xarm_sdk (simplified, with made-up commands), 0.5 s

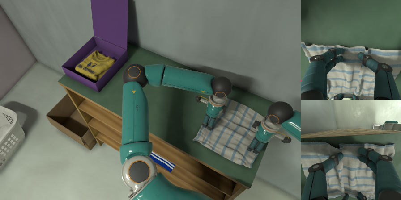R 492 -24 867, -1 1 -100, -100 -8 0, 36, tips 0 -27 145, 12 25 146, -12 28 146. L 479 166 867, 0 -2 -100, 100 8 -1, 33, tips 0 25 145, 12 -23 146, -12 -26 146. Base. Camera -26 42 1758, 41 37 -83, 61 -79 -6
right.set_servo_cartesian([492.2, -23.8, 866.5, 179.7, 0.8, -85.3])
right.set_gripper_position(246)
right.move_thumb(0.0, -27.1, 144.7)
right.move_index(11.5, 24.9, 145.9)
right.move_middle(-11.5, 28.0, 146.1)
left.set_servo_cartesian([478.5, 165.6, 866.5, -179.6, 1.0, 94.7])
left.set_gripper_position(223)
left.move_thumb(0.0, 25.2, 144.8)
left.move_index(11.5, -23.5, 145.8)
left.move_middle(-11.5, -26.5, 146.3)
base.move(0.0, 0.0, 0.0)

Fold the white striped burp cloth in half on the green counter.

right.set_servo_cartesian([492.7, -23.9, 863.4, 179.5, 0.7, -85.3])
right.set_gripper_position(0)
right.move_thumb(0.0, 3.8, 132.3)
right.move_index(11.5, 1.5, 138.6)
right.move_middle(-11.5, 2.9, 138.9)
left.set_servo_cartesian([479.1, 165.5, 863.8, -179.4, 0.9, 94.7])
left.set_gripper_position(0)
left.move_thumb(0.0, 2.3, 136.9)
left.move_index(11.5, -6.8, 140.8)
left.move_middle(-11.5, -7.9, 141.3)
base.move(0.0, 0.1, 0.0)
